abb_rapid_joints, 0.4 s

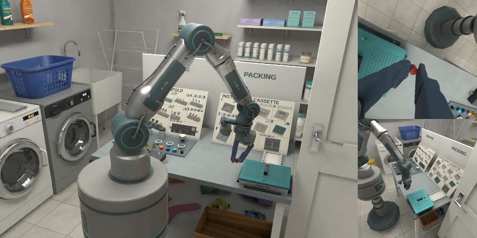R joints 7 33 113 6 42 -64, 500 -38 123, -11 9 -99, -78 61 14, 15. Torso joints 267. Base. Camera -277 -980 786, 43 82 -37, 89 -46 2
MoveAbsJ [6.8,32.7,112.5,6.2,41.7,-64.0], vmax, fine, tool0;
g_MoveTo 15.2;
Set_torso [267.1];
Set_base [0.0,0.0,0.0];

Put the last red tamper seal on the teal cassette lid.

MoveAbsJ [15.1,46.2,89.3,8.7,57.7,-64.1], vmax, fine, tool0;
g_MoveTo 12.1;
Set_base [0.2,0.0,0.0];
